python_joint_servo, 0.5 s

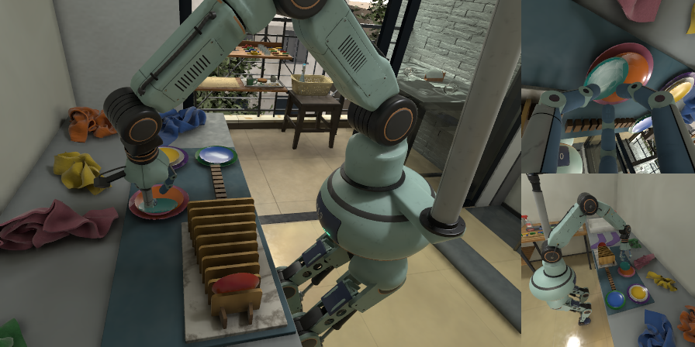R joints -10 33 92 -29 56 123, 501 -7 93, -4 -38 -92, -9 -92 39, 24, tips 0 -20 147, 18 10 147, -18 11 147. Torso joints 243. Base. Camera 440 627 548, -24 -81 -53, -97 23 9
arm.servo_j([-0.167, 0.574, 1.611, -0.500, 0.974, 2.153])
arm.gripper.move(0.024)
arm.move_thumb(0.000, -0.020, 0.147)
arm.move_index(0.018, 0.010, 0.147)
arm.move_middle(-0.018, 0.011, 0.147)
torso.move(0.243)
base.move(0.000, 0.000, 0.000)

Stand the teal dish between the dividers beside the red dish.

arm.servo_j([-0.318, 0.741, 1.476, -0.718, 1.214, 2.402])
arm.gripper.move(0.025)
arm.move_middle(-0.018, 0.010, 0.147)
